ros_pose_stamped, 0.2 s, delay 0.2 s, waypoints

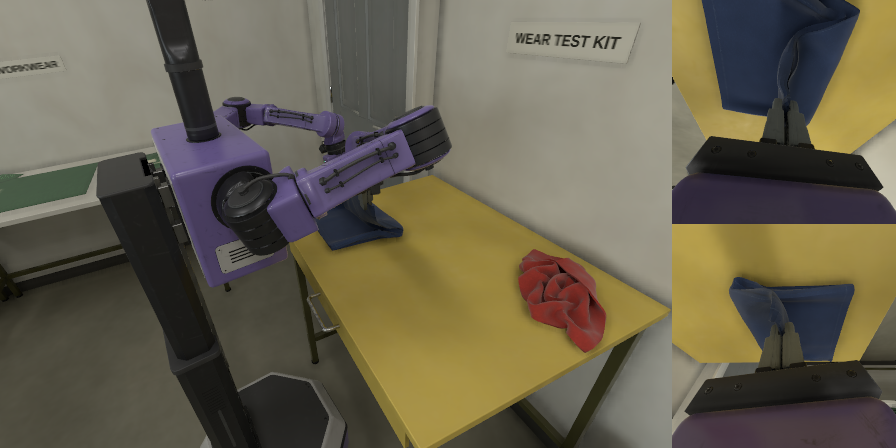R 466 41 981, 16 22 -96, -99 10 -14, 6. L 483 174 981, 11 -22 -97, 98 -10 14, 9. Base. Camera -47 -740 1502, 39 75 -53, 86 -50 -8
right_pose: {position: {x: 0.4656, y: 0.0410, z: 0.9809}, orientation: {x: -0.669, y: 0.731, z: 0.028, w: 0.134}}
right_gripper: {position: 0.0063}
left_pose: {position: {x: 0.4826, y: 0.1744, z: 0.9815}, orientation: {x: 0.742, y: 0.658, z: -0.030, w: 0.120}}
left_gripper: {position: 0.0085}
base: {forward: 0.0000, left: 0.0000, turn_left: 0.000}

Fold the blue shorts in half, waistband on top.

right_pose: {position: {x: 0.4624, y: 0.0406, z: 0.9824}, orientation: {x: -0.669, y: 0.731, z: 0.027, w: 0.130}}
right_gripper: {position: 0.0043}
left_pose: {position: {x: 0.4804, y: 0.1745, z: 0.9835}, orientation: {x: 0.742, y: 0.658, z: -0.029, w: 0.121}}
left_gripper: {position: 0.0049}
base: {forward: -0.0001, left: 0.0000, turn_left: -0.001}
